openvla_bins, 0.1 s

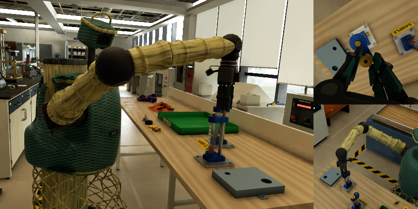R 270 0 1025, -5 98 17, 49 -12 86, 27. Base. Camera 1216, 5 -99 -16

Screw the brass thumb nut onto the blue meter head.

128 130 128 128 128 128 40 128 128 128
